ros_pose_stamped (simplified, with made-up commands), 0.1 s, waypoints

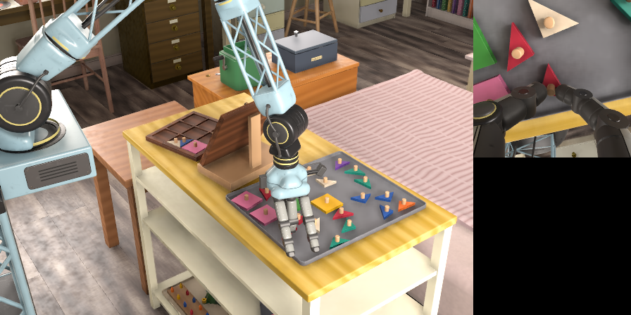R 585 -246 37, 1 0 -100, -20 -98 0, 9, tips 0 -18 176, 30 126 156, 0 14 178, -30 126 156. Base. Camera -34 -1352 983, 35 79 -51, 90 -43 -4
pose: {position: {x: 0.5848, y: -0.2458, z: 0.0371}, orientation: {x: 0.995, y: -0.098, z: 0.003, w: 0.001}}
gripper: {position: 0.0088}
thumb: {thumb_x: 0.0000, thumb_y: -0.0184, thumb_z: 0.1757}
index: {index_x: 0.0303, index_y: 0.1258, index_z: 0.1560}
middle: {middle_x: 0.0000, middle_y: 0.0137, middle_z: 0.1784}
ring: {ring_x: -0.0303, ring_y: 0.1259, ring_z: 0.1559}
base: {forward: 0.0000, left: 0.0000, turn_left: 0.000}

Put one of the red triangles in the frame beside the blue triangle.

gripper: {position: 0.0000}
thumb: {thumb_x: 0.0000, thumb_y: -0.0144, thumb_z: 0.1758}
index: {index_x: 0.0303, index_y: 0.1276, index_z: 0.1541}
middle: {middle_x: 0.0000, middle_y: 0.0061, middle_z: 0.1773}
ring: {ring_x: -0.0303, ring_y: 0.1283, ring_z: 0.1532}
base: {forward: 0.0004, left: 0.0000, turn_left: 0.000}
